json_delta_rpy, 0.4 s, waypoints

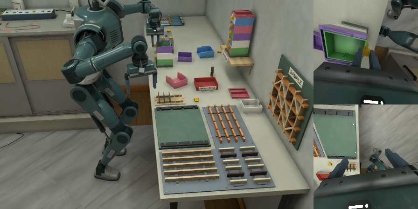R 343 -488 246, 0 0 -100, -90 -43 -1, 110. L 332 197 141, 1 -1 -100, -99 -12 -1, 21. Base. Camera 530 -1585 960, -9 80 -59, 99 10 -1

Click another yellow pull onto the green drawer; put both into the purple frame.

{"right": {"position": {"x": -0.1, "y": 0.0, "z": 0.0}}, "left": {"position": {"x": 4.4, "y": 0.8, "z": -0.7}, "rotation": {"roll": 0.0, "pitch": -0.1, "yaw": 0.0}, "grip": 0.14}, "base": {"forward": 0.1, "left": -0.1, "turn_left": 0.0}}
